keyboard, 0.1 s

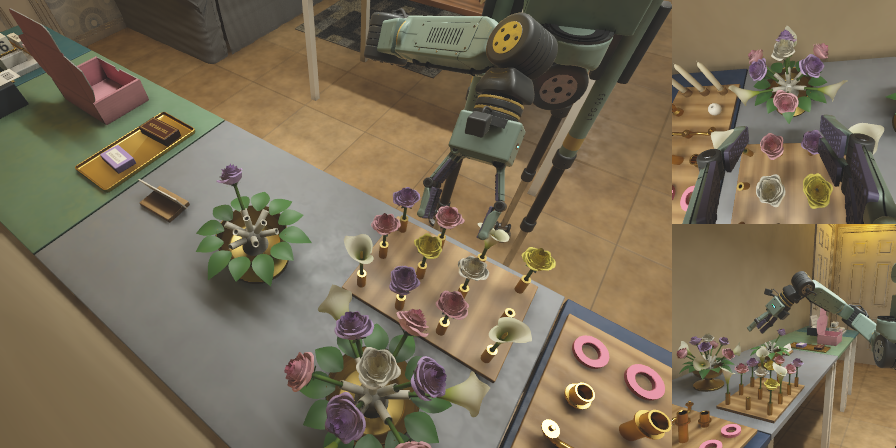R 161 456 360, -33 70 -63, -81 13 57, 76. Base. Camera 737, -2 79 61, 100 3 0

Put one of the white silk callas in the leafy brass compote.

> d16 f6 s12 i1 q4 j2
